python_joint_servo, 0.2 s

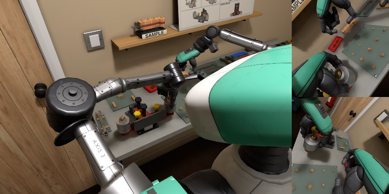R joints 112 59 -90 90 115 -69 -31, 554 -214 170, 1 0 -100, 49 87 0, 25, tips 17 19 106, 17 75 108, 6 44 74, -10 40 66, -21 39 59. L joints 126 17 -106 105 78 -62 74, 477 -90 123, 0 -1 -100, -93 36 0, 45, tips 14 -15 124, 24 -75 126, 6 -75 125, -10 -43 56, -22 -42 51. Torso joints 219. Base. Camera -24 263 627, 71 -34 -62, -46 -88 -5
right.servo_j([1.958, 1.025, -1.568, 1.564, 2.011, -1.203, -0.541])
right.gripper.move(0.025)
right.move_thumb(0.017, 0.019, 0.106)
right.move_index(0.017, 0.075, 0.108)
right.move_middle(0.006, 0.044, 0.074)
right.move_ring(-0.010, 0.040, 0.066)
right.move_little(-0.021, 0.039, 0.059)
left.servo_j([2.207, 0.294, -1.847, 1.839, 1.354, -1.083, 1.298])
left.gripper.move(0.045)
left.move_thumb(0.014, -0.015, 0.124)
left.move_index(0.024, -0.075, 0.126)
left.move_middle(0.006, -0.075, 0.125)
left.move_ring(-0.010, -0.043, 0.056)
left.move_little(-0.022, -0.042, 0.051)
torso.move(0.219)
base.move(0.000, 0.000, 0.000)

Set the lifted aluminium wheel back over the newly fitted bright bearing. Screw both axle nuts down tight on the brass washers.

right.move_ring(-0.010, 0.040, 0.065)
left.servo_j([2.206, 0.297, -1.849, 1.846, 1.350, -1.083, 1.303])
left.gripper.move(0.030)
left.move_thumb(0.019, -0.059, 0.109)
left.move_index(0.022, -0.053, 0.120)
left.move_middle(0.005, -0.054, 0.117)
left.move_ring(-0.010, -0.043, 0.055)
left.move_little(-0.021, -0.042, 0.051)
